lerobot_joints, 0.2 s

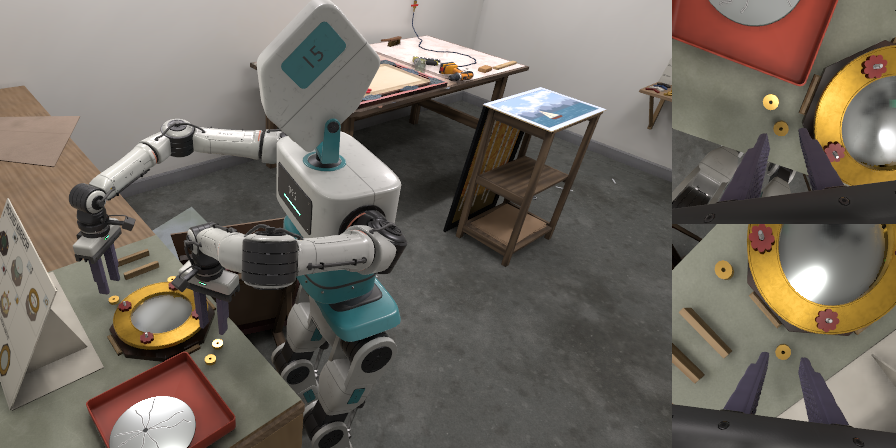R joints 96 26 -105 66 -80 81 -107, 581 -191 84, 0 0 -100, 57 82 0, 42. L joints 114 20 -119 113 105 -63 128, 372 62 89, 0 0 -100, 68 -73 0, 42. Torso joints 381. Base. Camera 533 903 969, -41 -72 -56, -89 45 7
{"right_j1.pos": 95.5, "right_j2.pos": 26.2, "right_j3.pos": -104.9, "right_j4.pos": 65.9, "right_j5.pos": -80.1, "right_j6.pos": 80.7, "right_j7.pos": -107.0, "right_grip.pos": 33, "left_j1.pos": 114.1, "left_j2.pos": 19.6, "left_j3.pos": -119.0, "left_j4.pos": 113.3, "left_j5.pos": 104.5, "left_j6.pos": -63.4, "left_j7.pos": 127.6, "left_grip.pos": 33, "t1.pos": 380.7, "forward.pos": 0.0, "left.pos": 0.0, "turn_left.pos": 0.0}

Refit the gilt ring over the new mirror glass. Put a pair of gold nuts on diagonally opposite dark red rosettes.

{"right_j1.pos": 94.5, "right_j2.pos": 26.6, "right_j3.pos": -104.7, "right_j4.pos": 66.5, "right_j5.pos": -81.3, "right_j6.pos": 79.7, "right_j7.pos": -115.0, "right_grip.pos": 33, "left_j1.pos": 113.3, "left_j2.pos": 19.2, "left_j3.pos": -120.6, "left_j4.pos": 114.1, "left_j5.pos": 103.0, "left_j6.pos": -61.6, "left_j7.pos": 135.5, "left_grip.pos": 33, "t1.pos": 380.7, "forward.pos": 0.0, "left.pos": 0.0, "turn_left.pos": 0.0}
